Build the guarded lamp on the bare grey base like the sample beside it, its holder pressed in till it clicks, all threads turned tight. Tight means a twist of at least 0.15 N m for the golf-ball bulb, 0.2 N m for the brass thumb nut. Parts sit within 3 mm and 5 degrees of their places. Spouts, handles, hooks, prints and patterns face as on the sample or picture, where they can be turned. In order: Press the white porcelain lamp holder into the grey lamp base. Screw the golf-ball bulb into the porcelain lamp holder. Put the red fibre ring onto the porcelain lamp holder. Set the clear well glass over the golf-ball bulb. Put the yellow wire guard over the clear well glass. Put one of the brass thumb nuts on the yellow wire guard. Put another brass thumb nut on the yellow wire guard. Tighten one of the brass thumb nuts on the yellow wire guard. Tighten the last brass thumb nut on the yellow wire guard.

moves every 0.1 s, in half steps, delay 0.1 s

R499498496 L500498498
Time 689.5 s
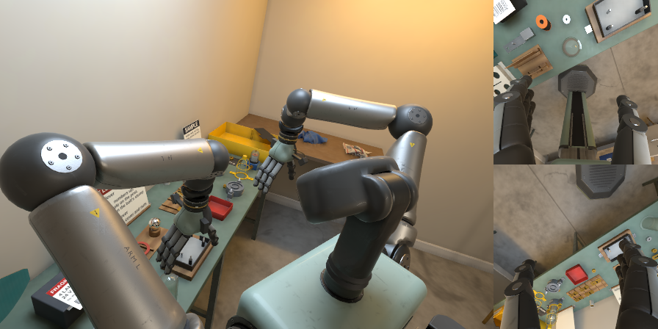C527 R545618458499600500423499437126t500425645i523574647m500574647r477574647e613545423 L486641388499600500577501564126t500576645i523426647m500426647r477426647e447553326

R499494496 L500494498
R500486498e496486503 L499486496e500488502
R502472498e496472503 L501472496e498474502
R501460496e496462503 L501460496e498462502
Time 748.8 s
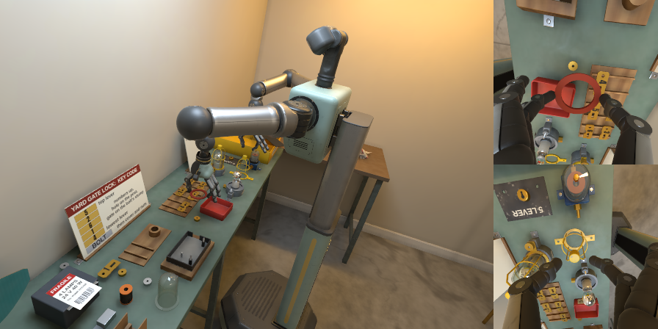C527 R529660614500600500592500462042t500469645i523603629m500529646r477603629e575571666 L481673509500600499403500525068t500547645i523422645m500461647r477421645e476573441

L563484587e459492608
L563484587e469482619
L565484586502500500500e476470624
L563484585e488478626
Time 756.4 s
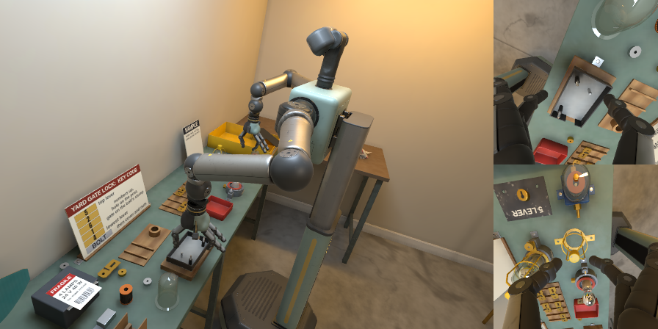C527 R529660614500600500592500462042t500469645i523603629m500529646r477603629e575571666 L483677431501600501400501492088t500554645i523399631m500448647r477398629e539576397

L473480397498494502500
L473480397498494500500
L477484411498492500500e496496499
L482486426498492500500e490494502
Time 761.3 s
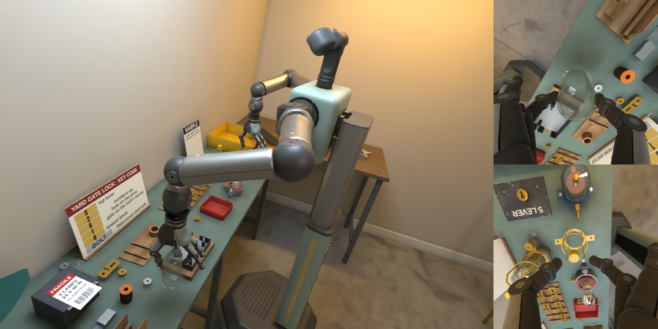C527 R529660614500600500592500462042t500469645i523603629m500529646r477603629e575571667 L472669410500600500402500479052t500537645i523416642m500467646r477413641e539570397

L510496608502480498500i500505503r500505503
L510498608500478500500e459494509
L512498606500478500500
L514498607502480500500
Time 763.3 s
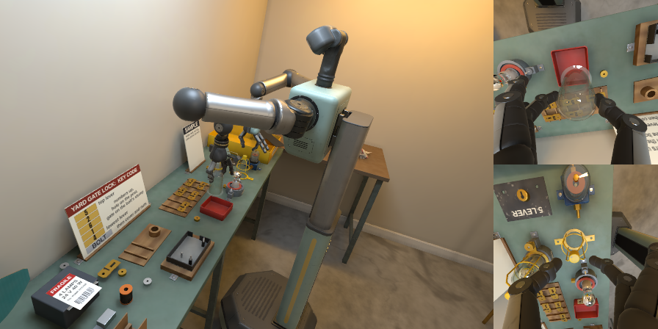C527 R529660614500600500592500462042t500469645i523603629m500529646r477603629e575570666 L496658522501600501446501416052t500537645i523421645m500467646r477418644e470565455

L552468591500478500500e495436631
L550466591502480500500e506454619
L551470589502480498500e510476608
L551470589502478498500e517482605
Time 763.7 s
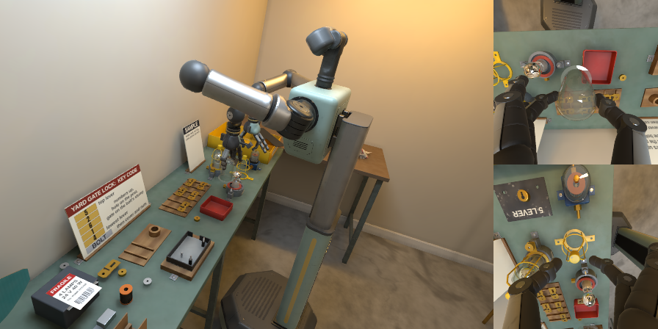C527 R529660614500600500592500462042t500469645i523603629m500529646r477603629e575571667 L506651542500600500460500408052t500537645i523421645m500467646r477418644e468551484

L549470589502478500500
L549476585500480500500
L540496572500484500500
L529514552502490500500
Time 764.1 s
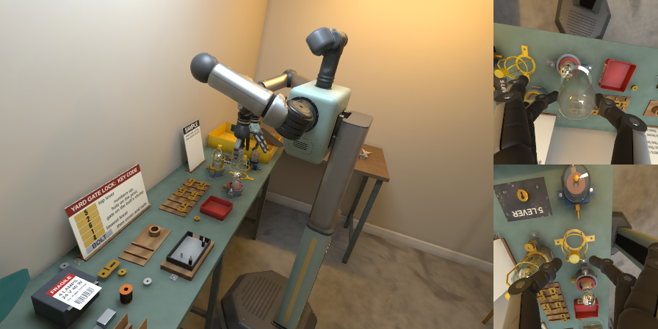C527 R529660614500600500592500462042t500469645i523603629m500529646r477603629e575571666 L517646561500600500475500403052t500537645i523421645m500467646r477418644e473547507

L516522526502494500500
L505520505
L501510496
hold
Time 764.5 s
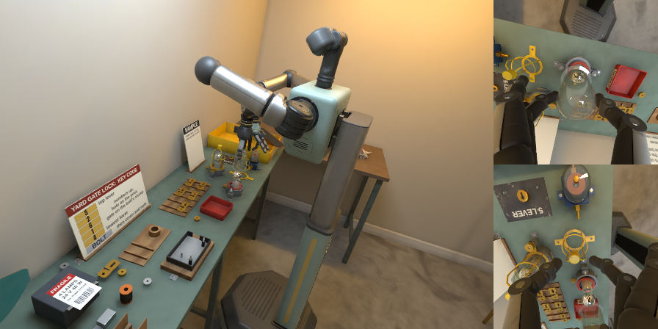C527 R529660614500600499592500462042t500469645i523603629m500529646r477603629e575571666 L519651567500600500479500402052t500537645i523421645m500467646r477418644e475551516

L502498498
hold
hold
hold
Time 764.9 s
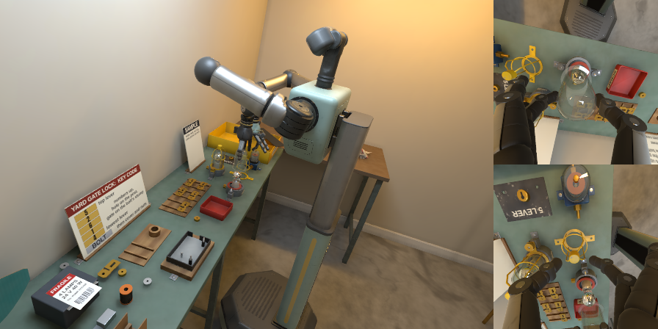C527 R529660614500600499592500462042t500469645i523603629m500529646r477603629e575571667 L519651567500600500478501402052t500537645i523421645m500467646r477418644e475551516

L499498494
hold
hold
hold
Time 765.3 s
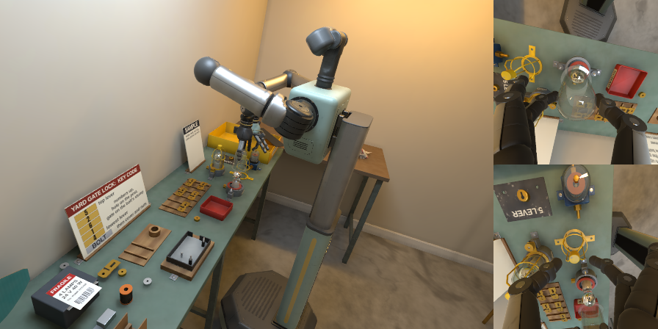C527 R529660614500600499592500462042t500469645i523603629m500529646r477603629e575571667 L519651566500600501478501402052t500537645i523421645m500467646r477418644e475551515

L501502492
L498508488
L498516490e498506498
L499526494
L499540496
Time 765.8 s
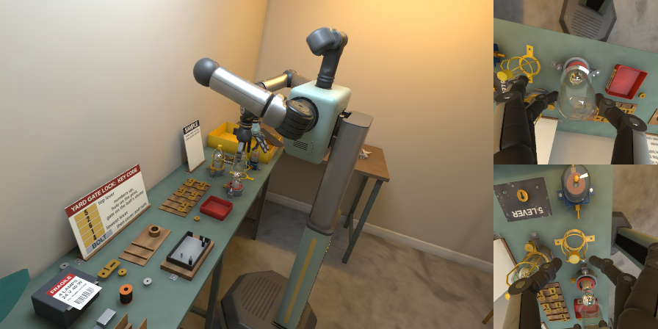C527 R529660614500600499592500462042t500469645i523603629m500529646r477603629e575571667 L519653565501600500478501402052t500537645i523421645m500467646r477418644e474552515

L501550496
L502554498
L502554498
L501548496
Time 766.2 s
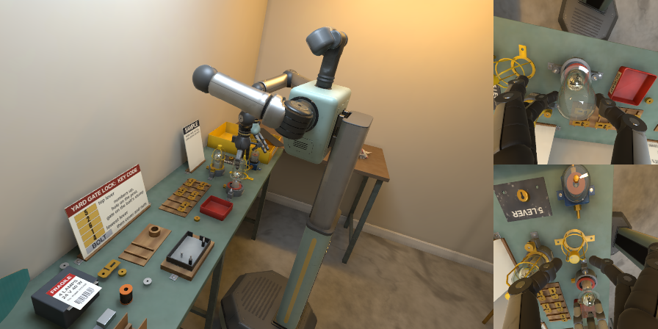C527 R529660614500600499592500462042t500469645i523603629m500529646r477603629e575571667 L519664565501600500478500402052t500537645i523421645m500467646r477418644e474560517

L499540496
L502526498e501512506
L502516498e506506509
L500506498500500502500e500504502
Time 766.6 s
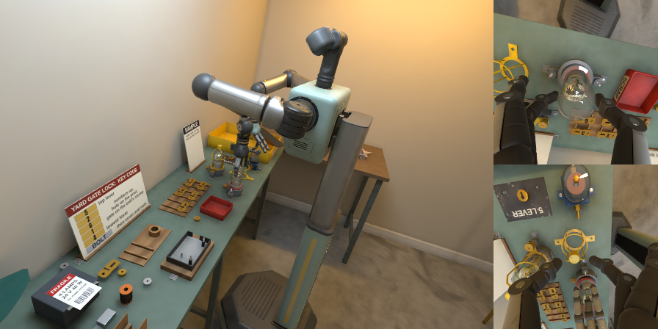C527 R529660614500600499592500462042t500469645i523603629m500529646r477603629e575571667 L519673565501600500478501402052t500537645i523421645m500467646r477418644e474566519

hold
hold
hold
L502500500496500501500
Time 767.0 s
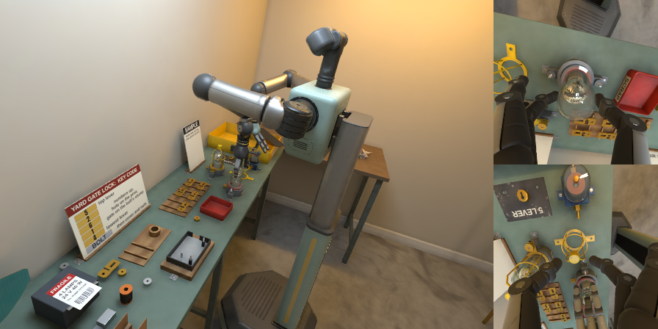C527 R529660614500600499592500462042t500469645i523603629m500529646r477603629e575571667 L519674565500600500478500402052t500537645i523421645m500467646r477418644e474566519

L503504504492500501500
L503506504
L502506502498500500500
L502506498
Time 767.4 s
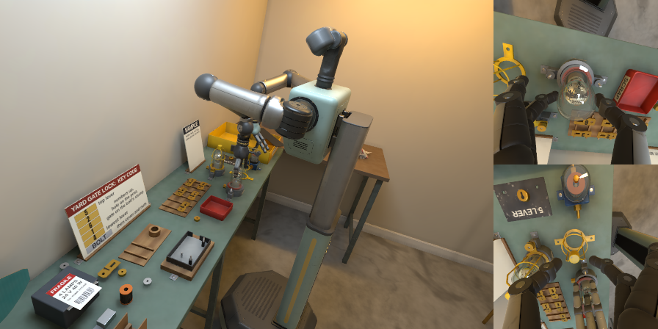C527 R529660614500600499592500462042t500469645i523603629m500529646r477603629e575571667 L519675566500600497478497402052t500537645i523421645m500467646r477418644e475567522

L501508496
L502508498
hold
L502506500
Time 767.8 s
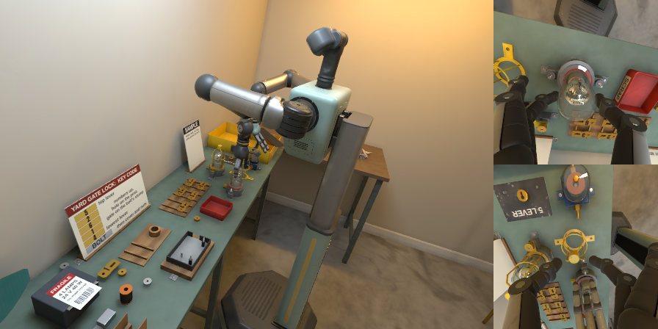C527 R530660614500600499592500462042t500469645i523603629m500529646r477603629e575571667 L519675566500600497478497402052t500537645i523421645m500468646r477418644e475567523

L502508500
L501508496502500500500
L500510490504500499500
L500510488506500499500
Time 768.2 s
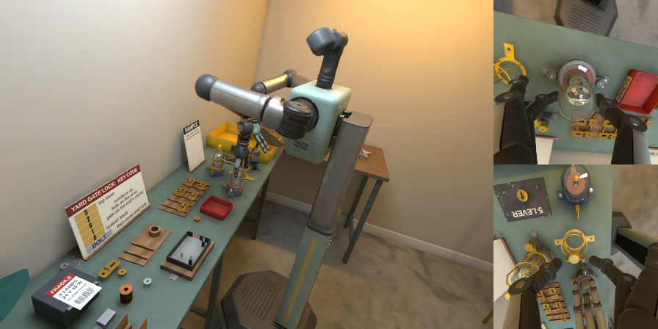C527 R530660614500600499592500462042t500469645i523603629m500529646r477603629e575571667 L519675567500600497478497402052t500537645i523421645m500468646r477418644e475567523

L500512488
hold
hold
hold
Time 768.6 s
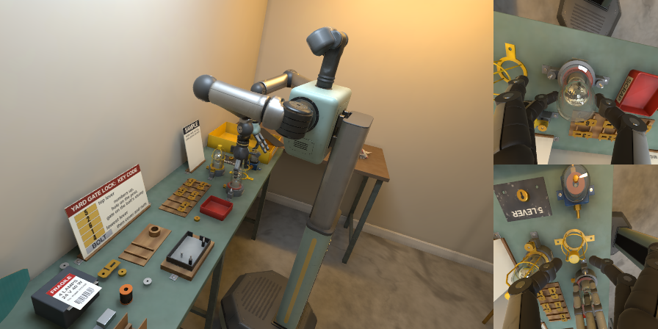C527 R530660614500600499592500462042t500469645i523603629m500529646r477603629e575571667 L519675566500600500478500402052t500537645i523421645m500467646r477418644e474568520

L501504496
L501500494
L501496494
L501494496
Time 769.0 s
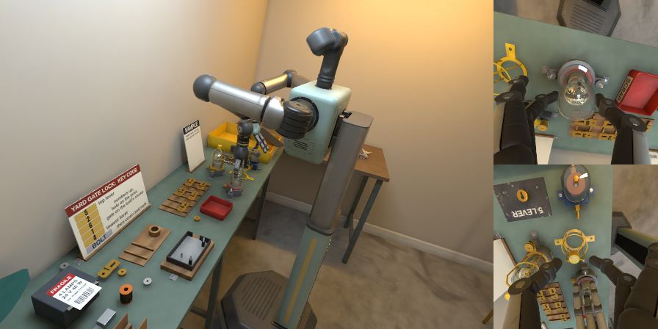C527 R529661614500600499592500462042t500469645i523603629m500529646r477603629e575571667 L519675566500600500478500402052t500537645i523421645m500467646r477418644e474568520

hold
L502496498
hold
hold
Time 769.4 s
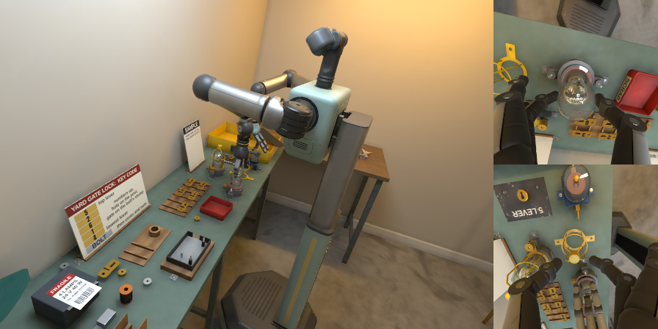C527 R529660614500600499592500462042t500469645i523603629m500529646r477603629e575571667 L519674565500600500478500402052t500537645i523421645m500467646r477418644e474567520

L501500496504500499500
L501502494508500499500
L501504494508500499500
L501506496
L501508496
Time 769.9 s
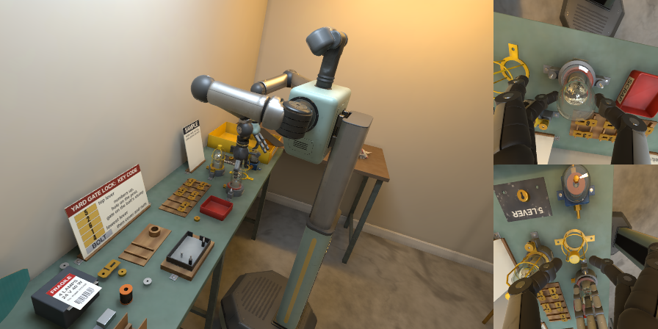C527 R529660614500600499592500462042t500469645i523603629m500529646r477603629e575571667 L519675565501600504478504402052t500537645i523421645m500467646r477418644e473568517

L499508496
L499508494
hold
L501508492
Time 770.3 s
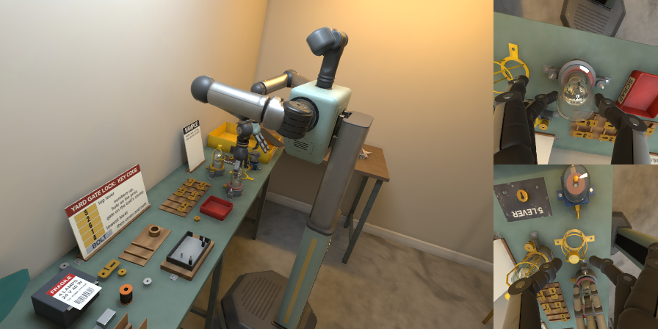C527 R530660614500600499592500462042t500469645i523603629m500529646r477603629e575571667 L519675565501600504478504402052t500536645i523421645m500467646r477418644e472568517

hold
L501508494498500500500
L502510498494500501500
L502512500494500501500
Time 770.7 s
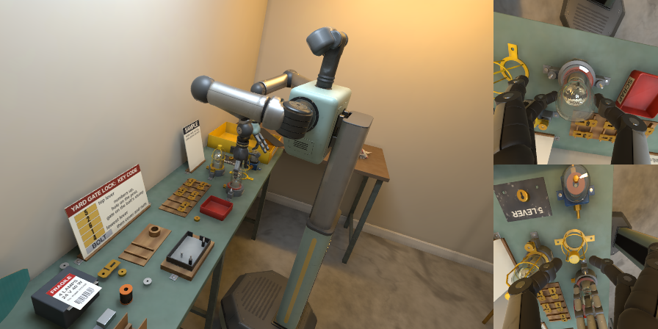C527 R530660614500600499592500462042t500469645i523603629m500529646r477603629e575571667 L519675565500600503478503402052t500536645i523421645m500466646r477418644e473568517

L502512502496500501500
hold
hold
hold
L502506498
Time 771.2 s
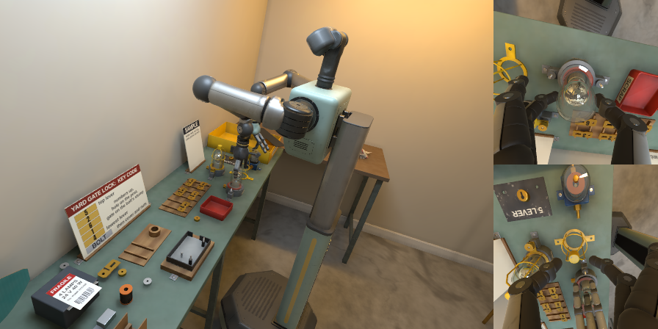C527 R529660614500600500592500462042t500469645i523603629m500529646r477603629e575571666 L519675566500600501478501402052t500537645i523421645m500467646r477418644e474568520

L502500498
L502496498
L501494496
hold
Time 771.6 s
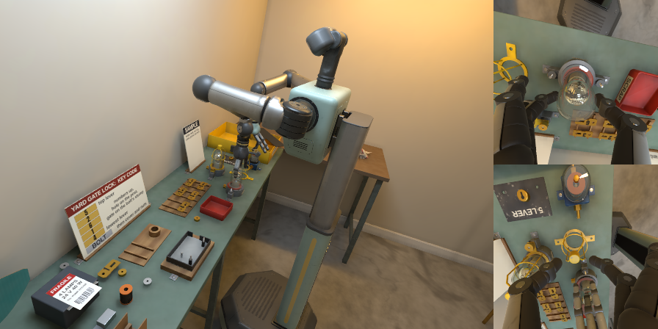C527 R529661614500600499592500462042t500469645i523603629m500529646r477603629e575571667 L519675566500600501478501402052t500537645i523421645m500467646r477418644e474568520

hold
hold
L504500499496500501500
L507502503492500501500
L505504503494500501500
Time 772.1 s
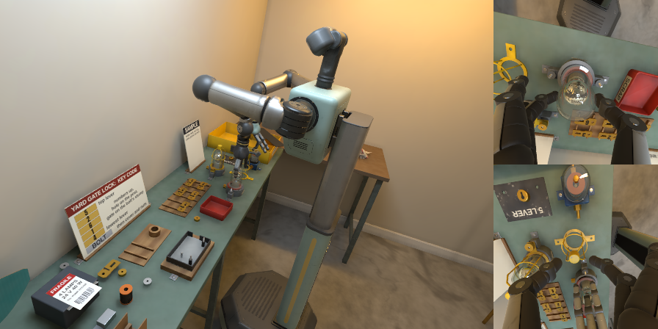C527 R529660614500600499592500462042t500469645i523603629m500529646r477603629e575571667 L519675565500600499478499402052t500537645i523421645m500467646r477418644e474568521

L502506500
L501508496
L501508496e505500507
L502508498e503500506
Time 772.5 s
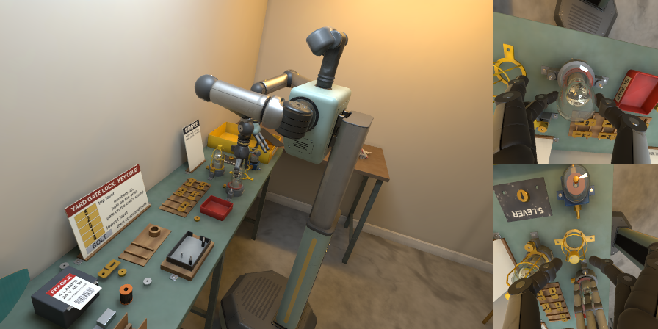C527 R530660614500600499592500462042t500469645i523603629m500529646r477603629e575571667 L519675566499600497478497402052t500537645i523421645m500467646r477418644e475568523

hold
L500508500
hold
L501508496502500500500
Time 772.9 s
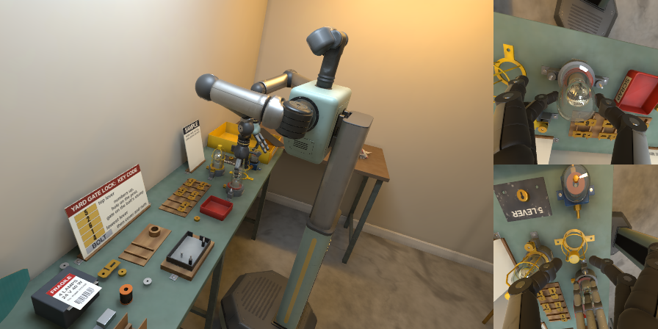C527 R530660614500600499592500462042t500469645i523603629m500529646r477603629e575571667 L519675566500600497478497402052t500537645i523421645m500467646r477418644e476567523

L501510494506500499500
L499512492
L499512492504500499500t500486497i500499499m500519496
L499512494
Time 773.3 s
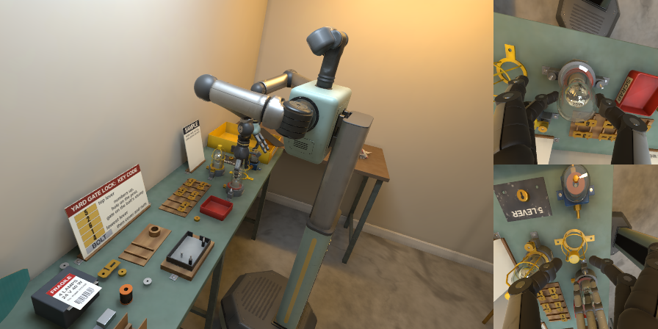C527 R530660614500600499592500462042t500469645i523603629m500529646r477603629e575571667 L519675566500600499478499402052t500537645i523421645m500468646r477418644e475568522

hold
Li500502500
hold
L499510496
L499504496
L499500496
